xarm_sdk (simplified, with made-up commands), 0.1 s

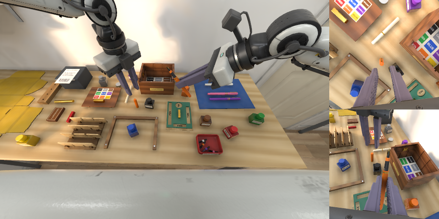R 441 -59 182, 30 64 -70, 91 -42 0, 12. L 463 132 127, 4 -3 -100, 77 -63 5, 29. Base. Head 0 56. Camera 141 0 453, 56 0 -83, 0 -100 0
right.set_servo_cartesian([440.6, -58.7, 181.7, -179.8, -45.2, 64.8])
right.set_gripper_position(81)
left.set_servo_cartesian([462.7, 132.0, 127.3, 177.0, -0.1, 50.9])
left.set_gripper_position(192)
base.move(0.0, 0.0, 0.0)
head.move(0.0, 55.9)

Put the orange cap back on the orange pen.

right.set_servo_cartesian([440.8, -58.4, 182.0, -179.7, -45.2, 64.8])
right.set_gripper_position(1)
left.set_servo_cartesian([462.2, 137.7, 97.3, 179.7, 0.1, 54.0])
base.move(-0.1, 0.0, 0.0)
head.move(-0.1, 55.9)
